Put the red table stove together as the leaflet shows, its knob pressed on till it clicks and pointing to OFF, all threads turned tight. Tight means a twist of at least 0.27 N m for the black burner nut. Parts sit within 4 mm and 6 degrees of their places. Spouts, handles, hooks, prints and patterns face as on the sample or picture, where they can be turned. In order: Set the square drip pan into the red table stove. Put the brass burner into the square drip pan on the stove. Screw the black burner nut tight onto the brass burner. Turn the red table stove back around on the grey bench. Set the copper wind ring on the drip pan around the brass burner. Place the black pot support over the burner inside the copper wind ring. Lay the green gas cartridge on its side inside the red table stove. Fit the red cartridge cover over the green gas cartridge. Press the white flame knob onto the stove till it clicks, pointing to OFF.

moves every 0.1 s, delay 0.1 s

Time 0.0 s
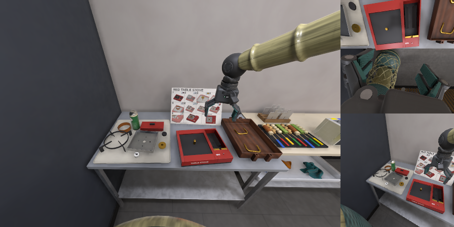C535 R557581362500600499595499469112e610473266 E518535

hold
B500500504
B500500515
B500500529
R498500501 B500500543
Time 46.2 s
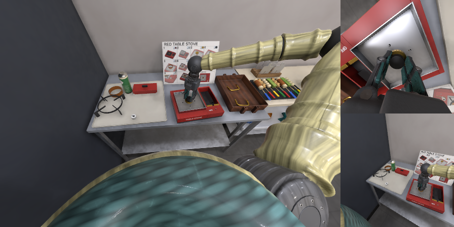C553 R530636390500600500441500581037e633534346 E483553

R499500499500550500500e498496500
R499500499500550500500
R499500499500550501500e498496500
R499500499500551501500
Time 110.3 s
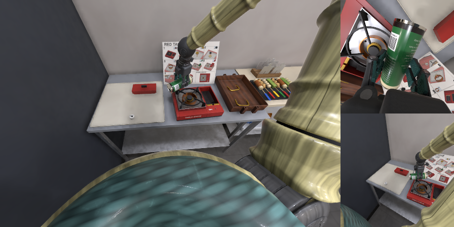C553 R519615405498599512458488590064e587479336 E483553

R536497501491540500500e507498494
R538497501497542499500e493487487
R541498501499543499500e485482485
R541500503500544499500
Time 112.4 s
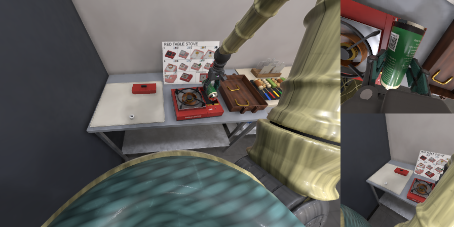C553 R568632408500600500599500515064e577476338 E483553

hold
R501504498500501499500
R502511497500502498500
R501515499
R500514501
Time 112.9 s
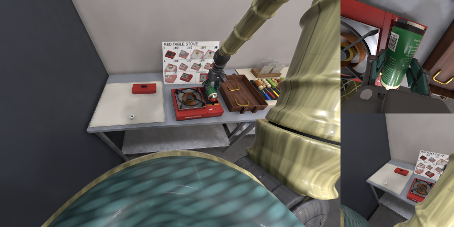C553 R569635407502600499599498514064e574479341 E483553

R500513501
R500512501
R499511500
R499509500
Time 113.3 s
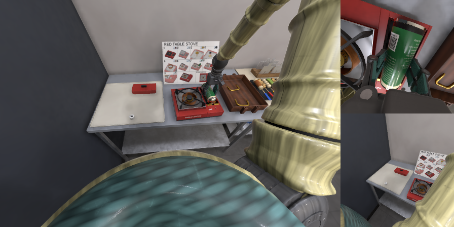C553 R569642408502600499599498514064e574482345 E483553

R499505499
hold
hold
hold
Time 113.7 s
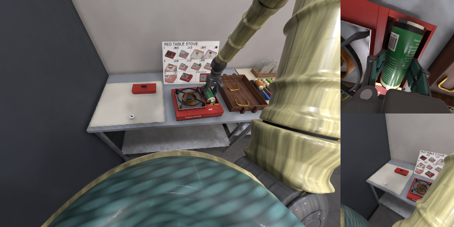C553 R569644408502600499599498514064e573483346 E483553

R500499500
R501502500500500500510
R500502500500500500508
hold
R499501499
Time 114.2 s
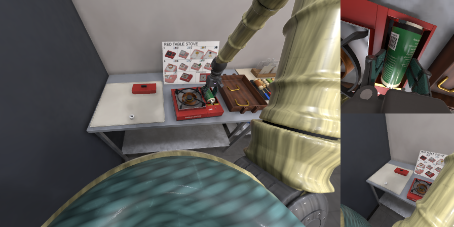C553 R569645408502600500599498514072e573484346 E483553

hold
hold
R500494499
R499486499
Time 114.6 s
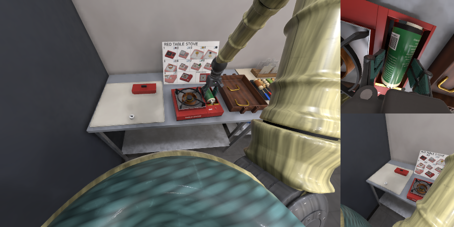C553 R569644408502600500599498514072e574483345 E483553

R498476500e503486485
R496469500500499500464
R488469502500498500500
R477474505500496500500
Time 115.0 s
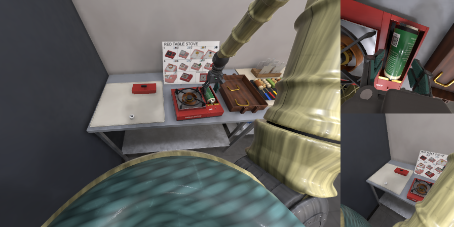C553 R568633408502600500599498515067e574476338 E483553

R466481508500491500500
R458485509500487500500
R452489510500483500500
R446491512500480500500
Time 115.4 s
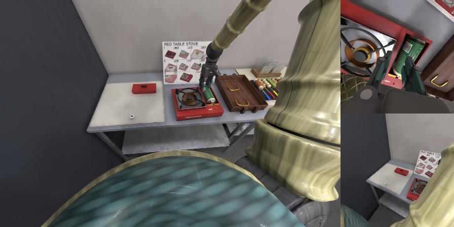C553 R552625411502600500595498530037e567474338 E483553

R442495512499478500500
R441497513500478501500
R441499513500478501500
R441500513500477501500
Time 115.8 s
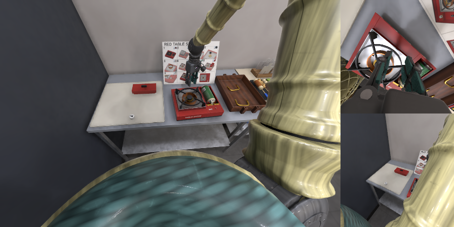C553 R527623417502600500580498559037e557478343 E483553

R440502513500477501500e484517518
R441504513500478501500
R442505513500478501500
R441506513500478501500
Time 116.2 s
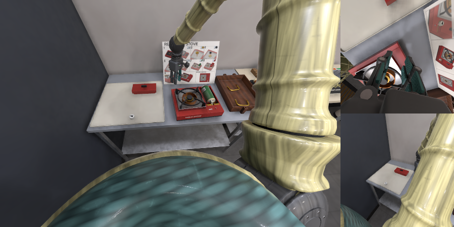C553 R501625423502600500555499583037e548485351 E483553

R441507513501478501500
R441508513501477501500
R443508512500478501500
R444510512500479501500
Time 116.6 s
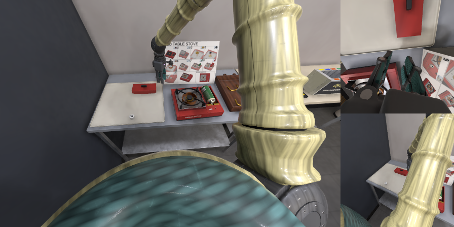C553 R471628429501600500520500598037e535496359 E483553

R447511512501481501500
R452511511501484501500
R458512510501489501500
R465513508501494501500
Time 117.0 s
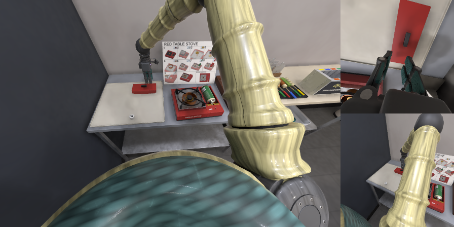C553 R452633433501600500497500600037e523509364 E483553

R475512506501497501500
R486510503e492513505
R495506501
R500501500500500500500
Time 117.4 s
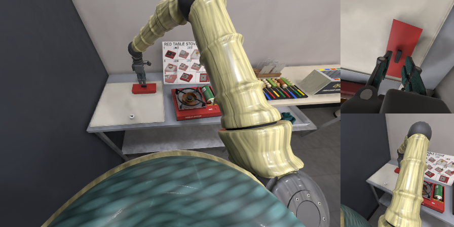C553 R442638435500600500492500600037e517515366 E483553

hold
hold
R501505501
R502511502500501500500
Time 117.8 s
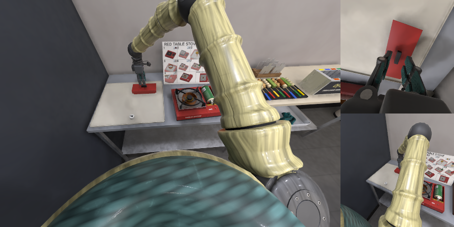C553 R442638435500600500492500600037e517515367 E483553

R502518501
R502521501
R501517501
R500510501
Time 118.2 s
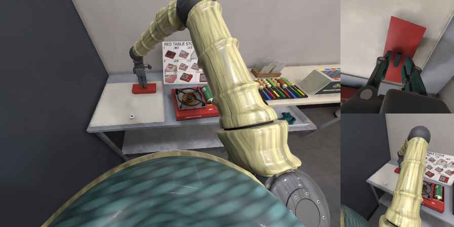C553 R443646436500600500493500600037e516520368 E483553

R500505500
hold
hold
R500499499500500500463
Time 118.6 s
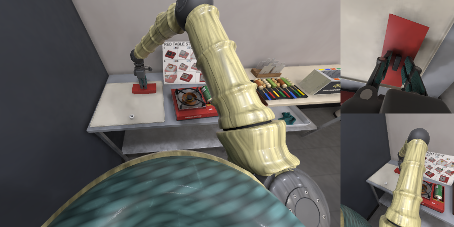C553 R443648436500600500493500600037e516521369 E483553

hold
hold
hold
hold
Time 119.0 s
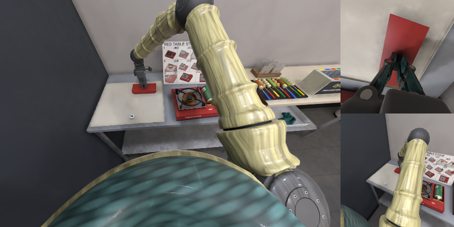C553 R443648436500600500493500600014e516520369 E483553

R500500500
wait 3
R501493500
R502485500500501500500
R507473498500502500500
R514466495500504500500
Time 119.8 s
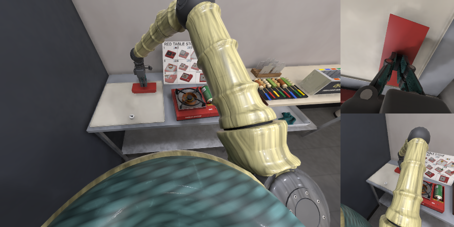C553 R444644435500600500494500600014e518516367 E483553

R523464494500507500500
R531467493500510500500
R539469491500514500500
R546470489499518500500e533466484
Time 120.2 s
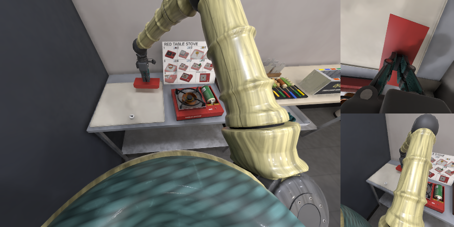C553 R455629433500600501507499600014e528501361 E483553

R552472488499520500500
R556475488499521500500
R556478487499521500500
R557480486499521499500
